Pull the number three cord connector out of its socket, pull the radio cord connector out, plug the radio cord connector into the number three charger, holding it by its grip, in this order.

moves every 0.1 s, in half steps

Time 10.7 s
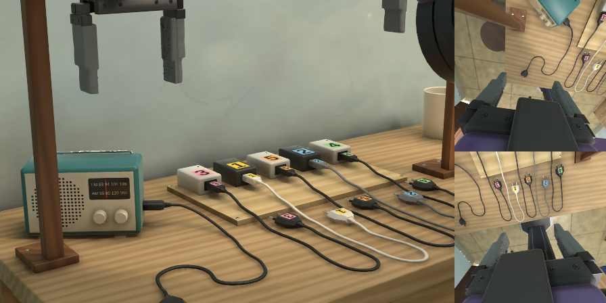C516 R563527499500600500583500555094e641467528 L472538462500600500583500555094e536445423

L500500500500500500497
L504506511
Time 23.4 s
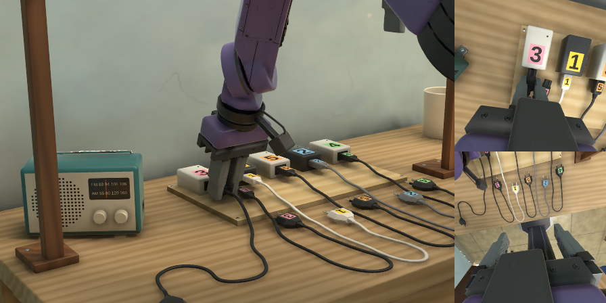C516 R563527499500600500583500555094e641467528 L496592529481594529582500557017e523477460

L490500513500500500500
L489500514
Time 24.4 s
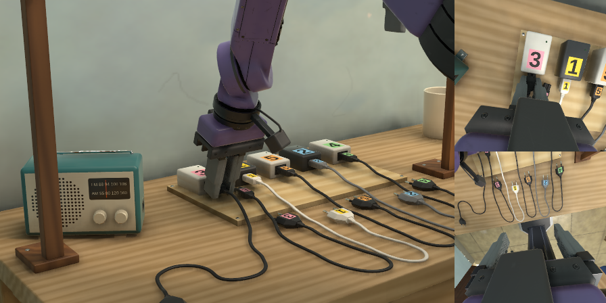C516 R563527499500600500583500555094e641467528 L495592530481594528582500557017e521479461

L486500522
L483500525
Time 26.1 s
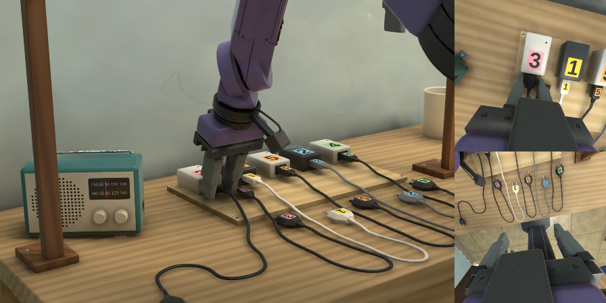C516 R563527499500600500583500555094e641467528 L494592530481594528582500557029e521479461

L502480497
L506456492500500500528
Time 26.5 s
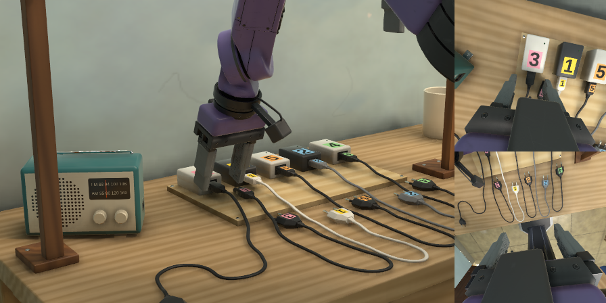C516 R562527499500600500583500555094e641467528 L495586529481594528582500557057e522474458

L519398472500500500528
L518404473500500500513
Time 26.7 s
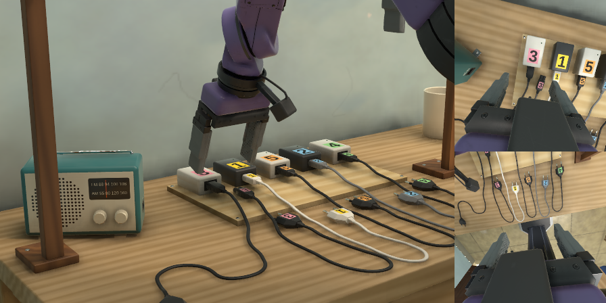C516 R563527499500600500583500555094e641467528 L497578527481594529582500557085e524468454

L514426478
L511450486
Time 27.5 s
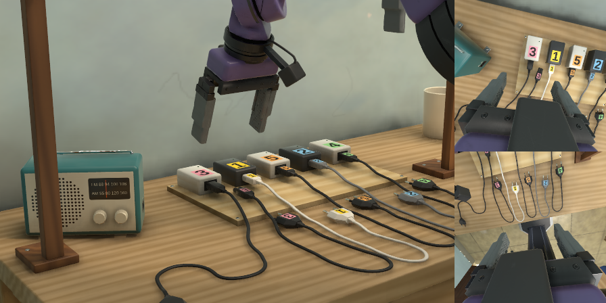C516 R563527499500600500583500555094e641467528 L499567524481594529582500557094e526461447

hold
hold
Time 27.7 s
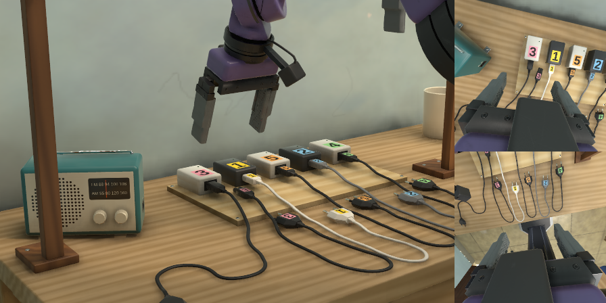C516 R563527499500600500583500555094e641467528 L499567524481594529582500557094e526461447

hold
hold
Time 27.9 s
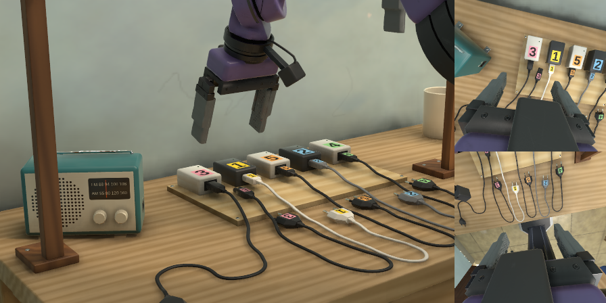C516 R563527499500600500583500555094e641467528 L499567524481594529582500557094e526461447

done
